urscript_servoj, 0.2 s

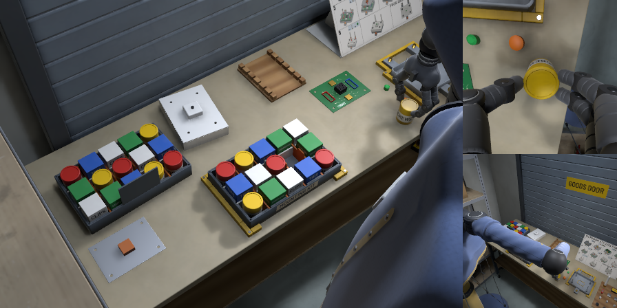R joints 84 113 -119 111 -56 -9 -73, 236 -790 75, 1 0 -100, -92 38 -1, 47, tips 0 -35 176, 15 34 178, -15 35 178. Torso joints 916. Base. Camera 125 452 1268, 32 -52 -79, -85 -52 0
servoj([1.4641, 1.9754, -2.0722, 1.9329, -0.9789, -0.1626, -1.2801])
rq_move(176)
set_thumb([0.000, -0.035, 0.176])
set_index([0.015, 0.034, 0.178])
set_middle([-0.015, 0.035, 0.178])
set_torso([0.916])
set_base([0.000, 0.000, 0.0000])

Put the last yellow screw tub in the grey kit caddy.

servoj([1.4642, 1.9744, -2.0730, 1.9329, -0.9777, -0.1628, -1.2796])
rq_move(203)
set_thumb([0.000, -0.026, 0.174])
set_index([0.015, 0.027, 0.177])
set_middle([-0.015, 0.027, 0.177])
set_base([0.000, 0.000, 0.0002])
